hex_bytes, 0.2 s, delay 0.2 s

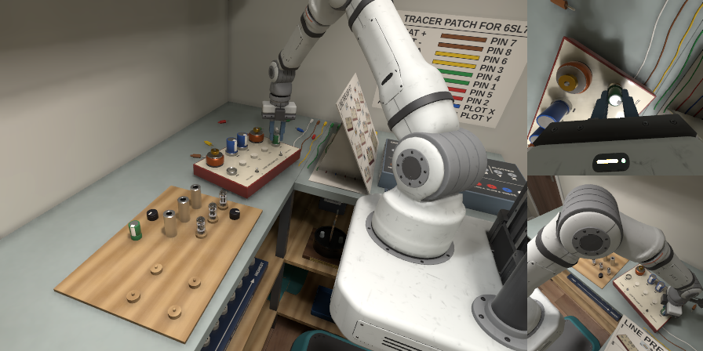R 73 458 1013, 0 100 0, 100 0 7, 24. Base. Camera 537, 3 52 85, 100 -6 0

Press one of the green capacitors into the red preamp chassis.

800800800800800800AF9800800800
